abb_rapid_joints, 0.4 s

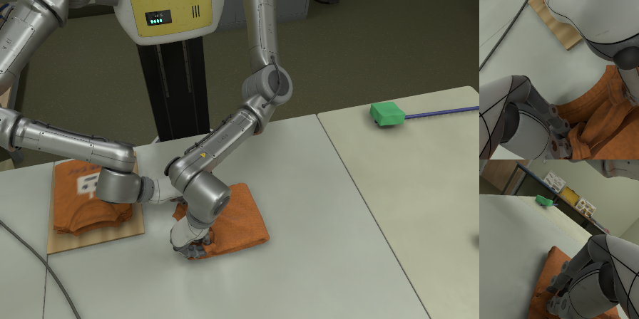R joints 52 56 -79 110 109 -21 -53, 523 -83 34, 3 34 -94, 7 94 34, 2, tips 17 40 135, 25 57 136, 7 59 136, -11 52 131. L joints 60 2 -51 59 58 -79 -39, 654 -93 35, 3 34 -94, 7 94 34, 1, tips 16 -37 135, 27 -52 135, 7 -56 136, -11 -52 131. Torso joints 709. Base. Camera 1101 -144 905, -60 21 -77, 32 95 0
T_ROB_R: MoveAbsJ [52.0,55.6,-79.1,109.7,108.8,-21.0,-52.7], vmax, fine, tool0;
T_ROB_R: g_MoveTo 1.7;
T_ROB_R: Set_thumb [16.7,39.7,134.8];
T_ROB_R: Set_index [25.5,56.7,136.4];
T_ROB_R: Set_middle [6.8,58.5,136.5];
T_ROB_R: Set_ring [-11.1,52.1,131.3];
T_ROB_L: MoveAbsJ [59.6,1.9,-51.2,58.6,58.2,-79.5,-38.6], vmax, fine, tool0;
T_ROB_L: g_MoveTo 0.7;
T_ROB_L: Set_thumb [16.2,-37.0,135.3];
T_ROB_L: Set_index [27.1,-51.5,134.9];
T_ROB_L: Set_middle [6.7,-56.1,136.5];
T_ROB_L: Set_ring [-11.2,-51.6,131.3];
Set_torso [709.0];
Set_base [0.0,0.0,0.0];

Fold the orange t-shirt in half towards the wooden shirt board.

T_ROB_R: MoveAbsJ [56.2,55.9,-84.7,110.8,103.2,-19.1,-45.4], vmax, fine, tool0;
T_ROB_R: g_MoveTo 0.0;
T_ROB_R: Set_thumb [17.2,48.2,130.3];
T_ROB_R: Set_index [23.9,55.2,134.4];
T_ROB_R: Set_middle [6.3,60.5,134.5];
T_ROB_R: Set_ring [-11.1,60.0,132.3];
T_ROB_L: MoveAbsJ [58.9,2.3,-49.7,58.9,59.5,-77.9,-40.1], vmax, fine, tool0;
T_ROB_L: g_MoveTo 0.0;
T_ROB_L: Set_thumb [17.2,-48.5,130.3];
T_ROB_L: Set_index [24.1,-53.0,134.4];
T_ROB_L: Set_middle [6.7,-58.6,134.5];
T_ROB_L: Set_ring [-11.2,-62.2,132.3];
